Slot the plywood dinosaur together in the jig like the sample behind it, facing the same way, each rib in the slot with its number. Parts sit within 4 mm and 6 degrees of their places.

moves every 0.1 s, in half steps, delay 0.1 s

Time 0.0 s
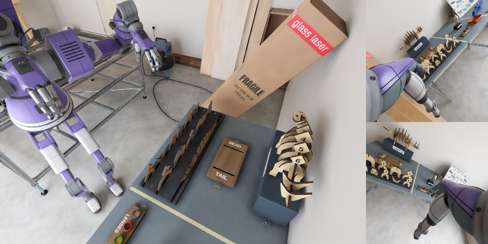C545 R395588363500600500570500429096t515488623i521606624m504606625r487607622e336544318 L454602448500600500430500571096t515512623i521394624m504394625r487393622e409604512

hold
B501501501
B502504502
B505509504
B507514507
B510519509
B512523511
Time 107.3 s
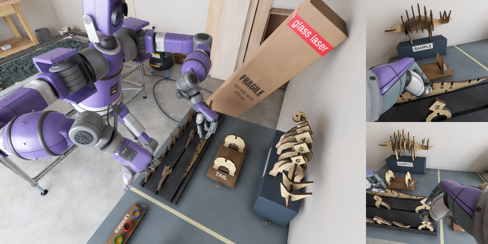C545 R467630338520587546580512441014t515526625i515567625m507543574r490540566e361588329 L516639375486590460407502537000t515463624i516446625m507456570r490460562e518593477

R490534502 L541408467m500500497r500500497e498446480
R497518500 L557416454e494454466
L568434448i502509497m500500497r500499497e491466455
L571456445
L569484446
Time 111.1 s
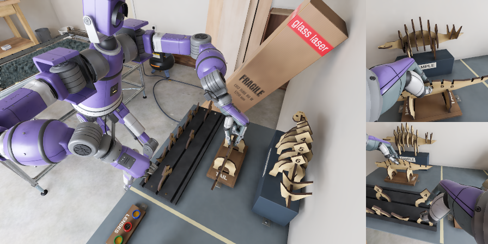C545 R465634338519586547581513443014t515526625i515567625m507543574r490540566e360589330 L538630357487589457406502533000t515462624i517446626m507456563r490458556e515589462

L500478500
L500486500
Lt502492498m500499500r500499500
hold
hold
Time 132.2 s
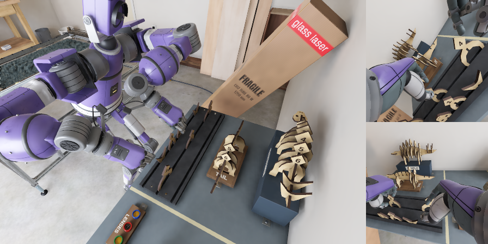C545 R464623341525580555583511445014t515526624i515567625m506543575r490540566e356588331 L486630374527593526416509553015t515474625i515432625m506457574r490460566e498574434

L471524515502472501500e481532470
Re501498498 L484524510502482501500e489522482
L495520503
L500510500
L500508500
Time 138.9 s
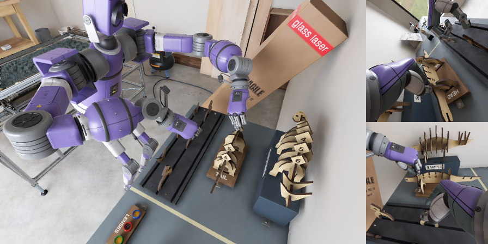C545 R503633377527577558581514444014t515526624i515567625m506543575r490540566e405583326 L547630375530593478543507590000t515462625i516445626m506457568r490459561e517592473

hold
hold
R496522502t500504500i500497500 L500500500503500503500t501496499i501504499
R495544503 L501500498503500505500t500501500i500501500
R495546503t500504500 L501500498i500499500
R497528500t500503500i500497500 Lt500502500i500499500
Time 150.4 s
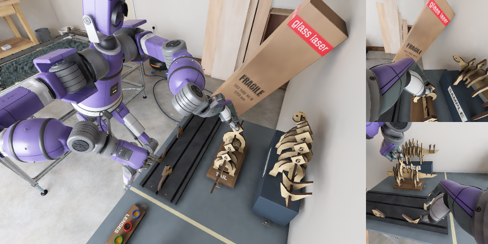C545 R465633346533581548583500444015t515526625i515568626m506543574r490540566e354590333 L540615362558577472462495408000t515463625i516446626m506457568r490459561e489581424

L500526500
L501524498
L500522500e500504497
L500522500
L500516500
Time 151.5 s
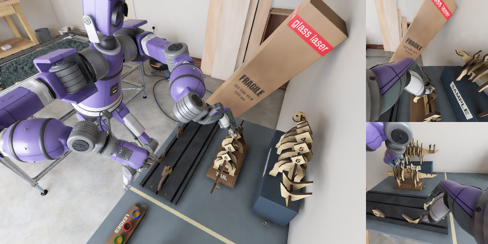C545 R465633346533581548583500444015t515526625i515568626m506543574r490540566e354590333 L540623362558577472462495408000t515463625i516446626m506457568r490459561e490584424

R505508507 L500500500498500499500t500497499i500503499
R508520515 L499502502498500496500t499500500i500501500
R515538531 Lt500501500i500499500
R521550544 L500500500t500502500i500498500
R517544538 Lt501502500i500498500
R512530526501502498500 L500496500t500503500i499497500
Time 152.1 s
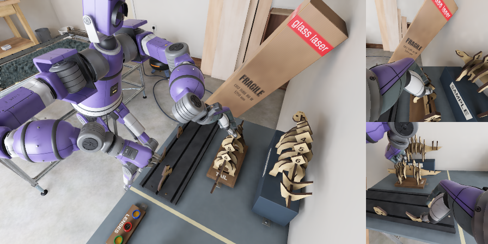C545 R469641353533581548583500444015t515526625i515568626m506543574r490540566e360590330 L540623362559575471462495408000t515465625i516444626m506457568r490459561e490584425

R504514511 L500482500t500507500i499491500m500500502r500501502
L499466502t500509500i499489500m500501503r500501504
L495452512507508501500t500506500m500501503r500501504
L491448523516516503500m500500502r500500503
L488462539522522505500m500500502
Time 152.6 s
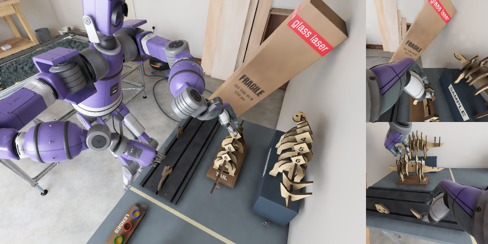C545 R470644355534581548582500443015t515526625i515568626m506543574r490540566e361591329 L538614364557577472457499410013t515473625i515433626m507457572r490460565e493579428

L484486547525526508500i500500499r500500501
L481498550528528508500m500499502
L481500550528528508500
L481500550528528508500e529474549
L481498550528526508500e524470546
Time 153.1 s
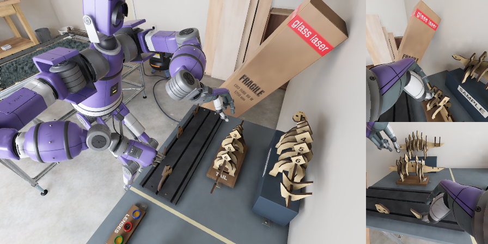C545 R470644355534581548582500443015t515526625i515568626m506543574r490540566e361591329 L533612377546586478436515425014t515474625i515433625m507456574r490460566e503573442

L486498538522520505500e514474533
L491500526515514505500e507478522
L495502512507508504500
hold
hold
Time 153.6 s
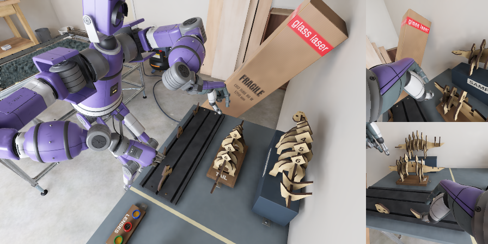C545 R470644355534581548582500443015t515526625i515568626m506543574r490540566e361591329 L531612383541590483427521435014t515474625i515433625m507456574r490460566e506569447

hold
R500530500t500507500i500493500 L496504505504504501500
R500556500 L494508513509508502500e502490510
R499556502i500493500 L491518526516516503500e503476521
R500534500t500506499i501493499 L486524538522522505500e505470531
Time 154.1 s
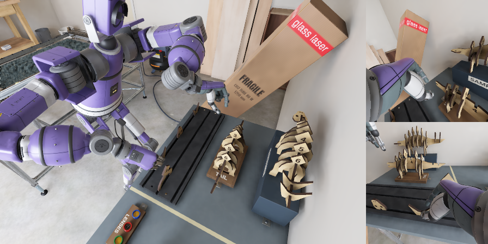C545 R470653355534581548582500443005t515533625i515561626m506543574r490540566e363592329 L529615387538592487422524443014t515474625i515433625m507456574r490460566e506567449

R499518502t500506500i501493500 L481530547526526506500e506470534
R500506500i501494500 L481530547528528508500e501464533
Rt500504500i500494500 L481532547528528508500e500466531
Ri500497499 L481532550528528508500e504478532
Rt501506498i501494498m500500499r500500499 L480534551528526508500e508488533
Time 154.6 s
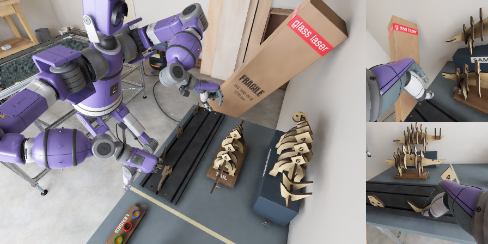C545 R470654355534581548582500443000t515537625i516555627m506543574r490540566e364593328 L525622398531595499410530467014t515474625i515433625m507456574r490460566e507559457

Rm500500497r500500497 L481532550528528508500
Rt501506498i501497499 L480530548528528508500
R500498500m500500497r500500497 L478532547528528508500
R500484500i500498499m500500497r500501498 L480532546526526506500
R500464500 L480534548526526506500
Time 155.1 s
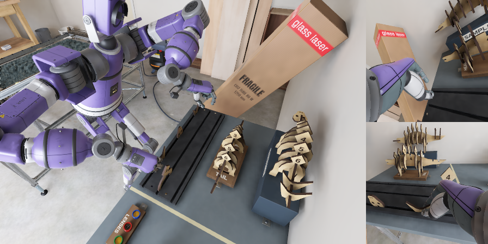C545 R470652355534581548582500443000t515535625i517552626m506544569r490541562e364592329 L519631412527595517404528500014t515474625i515433625m507456574r490460566e509559465

R504434498500504500500 L480532548526526509500
R510406495500508500500 L478532547526528509500
R518396489500520500500 L478532547528528508500
R527400481500532500500e519472493 L480534548526528506500e502504513
R536430476500538500500 L481534547526526506500e509508521
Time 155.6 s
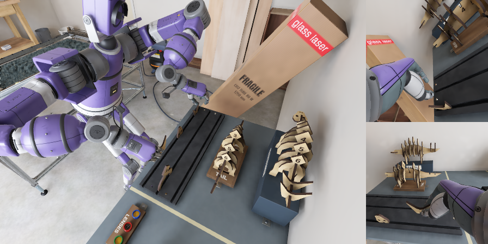C545 R473631353540581543574500432000t515535625i517552626m506544569r490541562e363588329 L514639424527591531405519526014t515474625i515433625m507456574r490460566e511560470

R540460474500540500500 L482530543525526508500
R540486474500540500500e557484486 L486524532520520507500
R538494474500540500500e562478489 L490512521513512503500
R538500474500540500500
R539502473500542500500 L499502502502502501500
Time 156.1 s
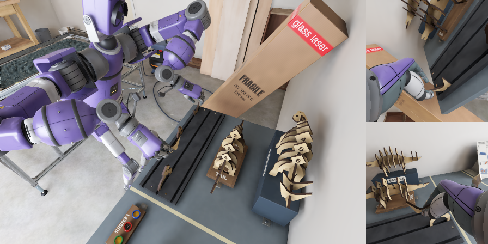C545 R485626345553581525543500410000t515535625i517552626m506544569r490541562e377583325 L511644432529587540410510542014t515474625i515433625m507456574r490460566e512561473

R540500474498540499500
R539500476500540500500 L500500500500500500500
R539500476499540502500
R541502477499542502500
R542500475500542500500
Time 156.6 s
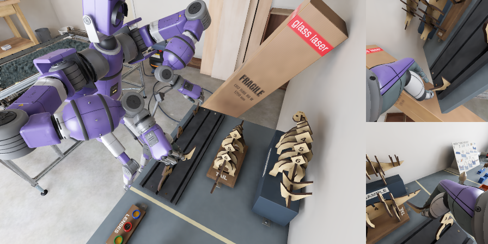C545 R495626338559581505508500400000t515535625i517552626m506544569r490541562e397580325 L511644432529587540410510543014t515474625i515433625m507456574r490460566e512561473

R542500475500540500500e581486516
R539500476500540500500
R542500475497540500500
R542500475498540499500
R539500476500540500500
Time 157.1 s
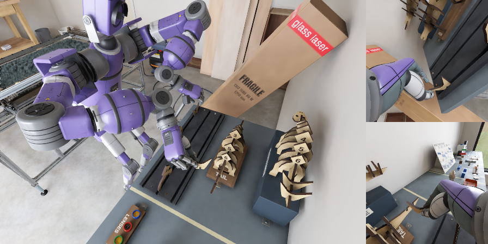C545 R505626331557581486476500403000t515535625i517552626m506544569r490541562e417579330 L511644432529587540410510543014t515474625i515433625m507456574r490460566e512561473

R539500476500540500500
R542500475499540502500
R538506477500536500500
R531510482500530500500
R518512489498520499500
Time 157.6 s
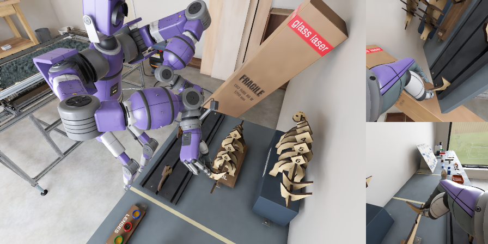C545 R514627324549581469446500416000t515535625i517552626m506544569r490541562e434580339 L511644432529587540410510543014t515474625i515433625m507456574r490460566e512561473

R505512497
R498508499
R500504500
hold
hold
hold
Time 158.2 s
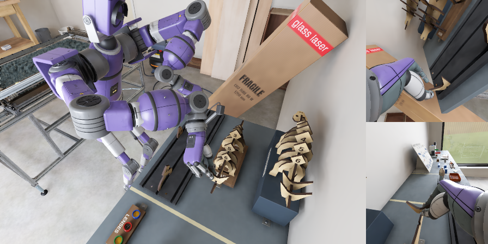C545 R515629324549581466443500418000t515535625i517552626m506544569r490541562e436582340 L511644432529587540410510543014t515474625i515433625m507456574r490460566e512561473

R498508496508500497500
R495518493515502495500
R495522493512502495500
R498518496
R500516500
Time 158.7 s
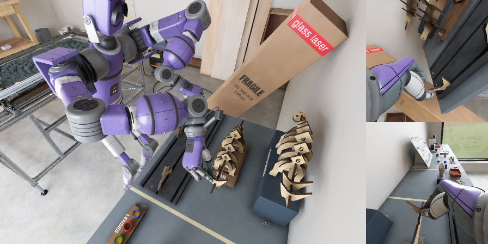C545 R514633323551581472442508419000t515535625i517552626m506544569r490541562e434584338 L511644432529587540410510543014t515474625i515433625m507456574r490460566e512561473

R502514501
R500512500
R500508500
hold
hold
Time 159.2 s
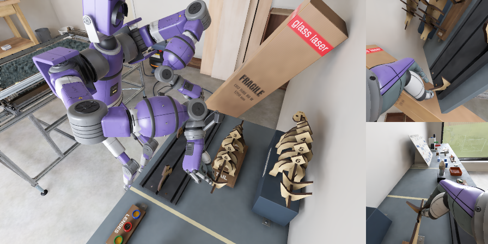C545 R514635323551581472443507419000t515535625i517552626m506544569r490541562e434585338 L511644432529587540410510543014t515474625i515433625m507456574r490460566e512561473

hold
hold
R500500500
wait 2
R500500500500500497500t501504499i500499500r500500499 L500530500t500493499i500504500
R500500500498500496500t499500500i500501500r500500499 L500556500
R500502500498500496500t500499500r500500501 L500558500
Rt500498500i500501500r500500501 L500536500t500496500i500504500
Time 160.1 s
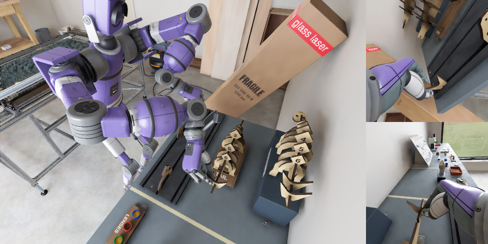C545 R514635323552580471443508418000t515534625i516552626m506544569r490541561e433585338 L511651432529587540410510543007t515468624i515436625m507456574r490460566e514567470

Rt500498500i499503501 L500516500t500497500
R500496500t500498499i499505501 Lt500497500i500504500
R500482500t500493499i498515500m500500502r500500501 Lt500496500i500504500
R500466500500498500500t500490499i498517499m500500504r500499503 Li500504500
R493448502499490502500t501494500i499515500m500500504r500499503 Lt500496500i500504500
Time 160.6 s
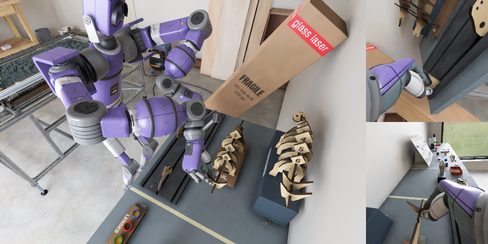C545 R514633323553580471443508418007t515529625i516559627m506544570r490541562e433584338 L511654432529587540410510543000t515463624i516441625m507456574r490460566e514569469

R485444503500482503500t501499500i500506499r500499503 Lt500496500i500504500
R477458502500472503500t500502500m500500502 Lt500499500
R473482504500464503500t500502500i500498499 L500498500t501497499i501504499m500500499r500500499
R471496504502460504500 L500486500i501504498m500500497r500500498
R469500505502460504500 L500468500t501494498i501505498r500500497
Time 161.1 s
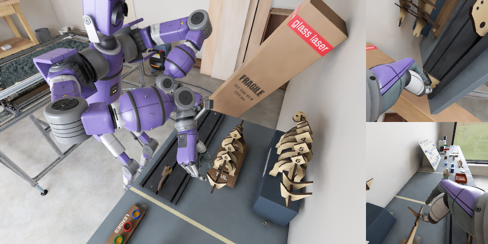C545 R509624325556581485465507406014t515526625i515568625m506543574r490540566e420579331 L511653432529587540410510543000t515462625i516444626m507456573r490460565e514568470

R469500505502460504500 L500438500500502500500m500500497r500500497e488450524
R471500507500460503500 L500410500500504500500m500500497e480432538
R471500504500460503500 L498394499500514500500t500495499r500499498e476426559
R469500505502460504500 L498392496500524500500e480448575
R471498507502462504500 L501398474501532498500e490472567
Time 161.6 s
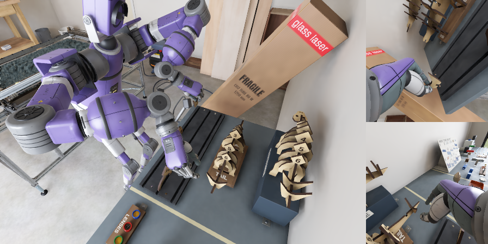C545 R501624327555583506500507400014t515526625i515567625m506543574r490540566e403580326 L511631431532587537415510551000t515461624i516444625m507456569r490459561e510554482

R474500506502462504500 L506412450501536498500e499498544
R473502504502460504500 L510442424500538500500e503506508
R472500502502460504500 L513472408500538500500e504506480
R472500505500462503500 L513494401500540500500e503506466
R472500505500460503500 L513500398500540500500
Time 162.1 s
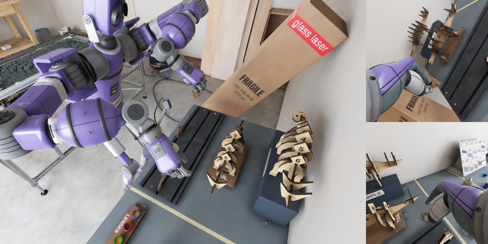C545 R494624329547585524533508406014t515526625i515567625m506543574r490540566e389581325 L513618412542587525436510576000t515461625i516444625m507456569r490459561e510554483

R474498506502460504500 L515500400498540499500
R475498505502460504500 L515502400498540499500
R475500505502460504500 L515502400498540499500
R472500505500460503500 L513502398498540499500e501514459
R474500506500462503500 L513502401500540500500e500514460
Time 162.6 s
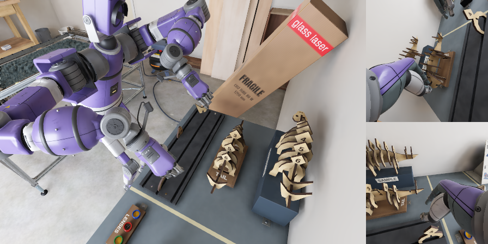C545 R487624331535586538561510421014t515526625i515567625m506543574r490540566e379583325 L517618388548587511462510592000t515461625i516444625m507456569r490459561e511558473

R474502506499462504500 L513502401500540500500e498516456
R476508506500464506500 L513504401497540500500e498522453
R480514504500470503500 L516502398497540500500
R488520505502482501500 L516504401500540500500
R493520502 L515502400500540500500
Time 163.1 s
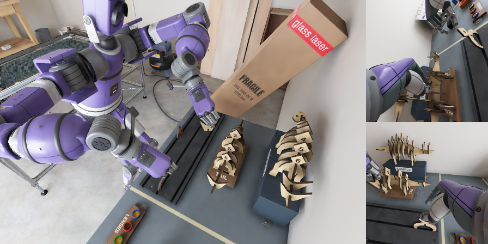C545 R481625333520587546581512442014t515526625i515567625m506543574r490540566e375585326 L521617362549587494496510599000t515461625i516444625m507456569r490459561e509563460

L514502397497540500500
R500504500 L518504399497538500500
L518506399498538499500
L516514404498538499500
L511536423498532499500
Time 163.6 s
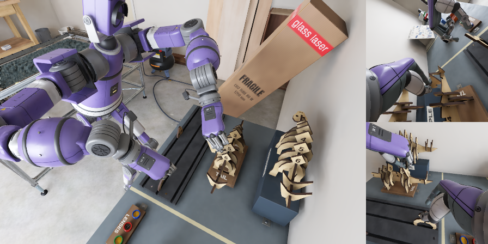C545 R480628333519586546581513443014t515526625i515567625m506543574r490540566e375585326 L524618336544587478529510595000t515461625i516444625m507456569r490459561e503576440

L507554448498522499500
L504552474498512499500
L502534491
L501516498500502500500
hold
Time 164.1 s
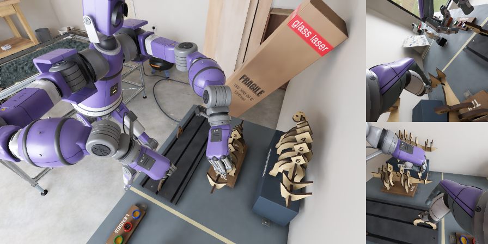C545 R480628333519586546581513443014t515526625i515567625m506543574r490540566e375585326 L526628327540587471542510590000t515461625i516444625m507456569r490459561e498587432

hold
hold
hold
L499502502503498500500
L496504502507496501500
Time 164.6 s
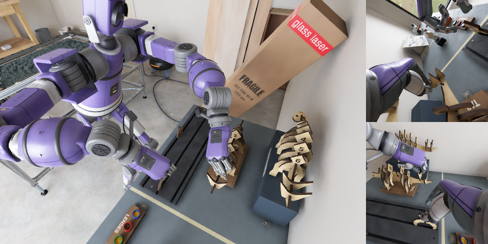C545 R480628333519586546581513443014t515526625i515567625m506543574r490540566e375585326 L526628327540587472542509590000t515461625i516444625m507456569r490459561e498587432

L497512500
L497518500
L500520500
L502518501
L500516500
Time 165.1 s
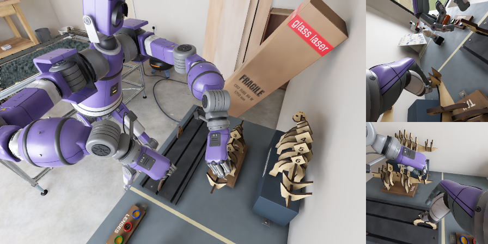C545 R480628333519586546581513443014t515526625i515567625m506543574r490540566e375585326 L525632327540588474541508591000t515461625i516444625m507456569r490459561e497589431

L500514500
L500512500
L500508500
L500504500
hold
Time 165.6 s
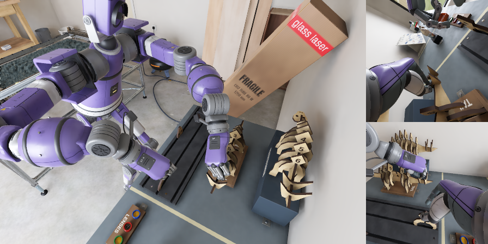C545 R480628333519586546581513443014t515526625i515567625m506543574r490540566e375585326 L525635327540588475541507591000t515461625i516444625m507456569r490459561e497590431

hold
hold
hold
R496524502t500505500i500496500 L501500498503500503500t500497499i500502499
R495544503e496502499 L501500498503500505500t500499500i500501500
R493546502t500505500i500496500e496506502 Lt500501500i500499500
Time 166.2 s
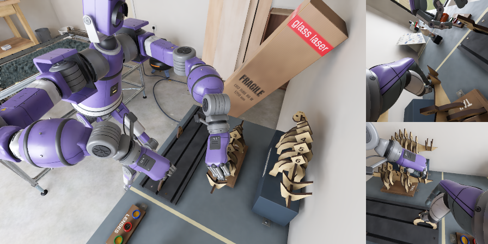C545 R480632333519586547581513443010t515529625i515565625m506543574r490540566e375586326 L525635327539589476541507591000t515461625i516443625m507456569r490459561e495590429

R497524500500498500500t500505500i500496500e500504500 Lt500502500i500498500
R499514502t500505500i500496500 L502498501t500503500i500498500
Rt500505500i501496500 L502496501t500503500i499497500
Rt500505500i501496500 L500482500t500509500i499492500m500500502r500500502
Rt500505500i501496500 L499466502500498503500t500510500i499491500r500501503
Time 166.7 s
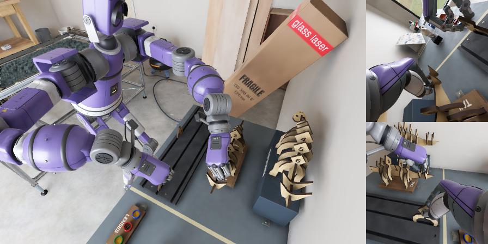C545 R479636333518586547582513444000t515536625i516559625m506543574r490540566e375586326 L525633327538589476541507591003t515466625i515439625m507456569r490459561e495590429

Rt500503500i500496500 L494446510499492507500m500500502r500501504
R499498502498500499500t500500499i500496500 L489438522495484512500i500497500m500500502
R492498503494502492500i500496500 L484452537494478516500m499500502r500500502
R485494508492502485500t500505499i500498500 L480478546492472522500m499500502
R486484507495500488500t500508498i500497498m500500498r500501498 L474496552492470525500m500500502
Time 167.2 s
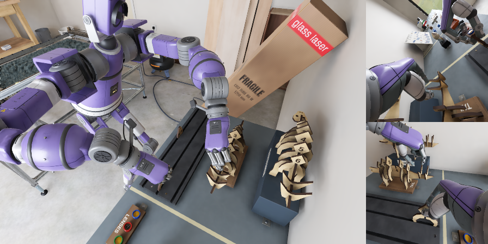C545 R478635334523587544582507443000t515537624i516555626m506543574r490540566e371587326 L522622334532592477526515596015t515474625i515433625m506456573r490460565e504581440

R495468503m500500497r500500497 L472500552492470525500
R500438500i501496498m500500497 L472502552492470528500m500500501
R503412500500502500500t501505499m500500497r500500497 L473500550492468528500
R510396503500510500500m500500497 L474500552494468526500
R521398510499518502500r500501498 L474500552492470525500e517484551
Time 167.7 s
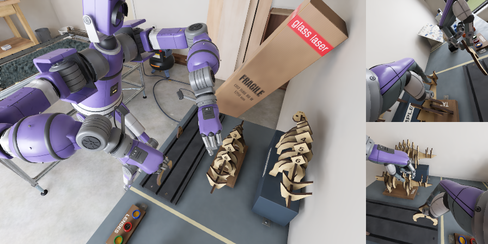C545 R479616335527587542580504439000t515540624i516557625m507544569r490541561e370584327 L514622348516596477492524597015t515474625i515433625m506456574r490460566e511575455

R534396516497528500500e544456495 L476500550492470525500e514488549
R544398519498534499500e555448497 L476500550494468526500
R548404520498538499500e565442500 L474500552494468526500
R547422519499538502500e570444504 L474502552492470525500
R550450519497540500500 L474500552492468525500
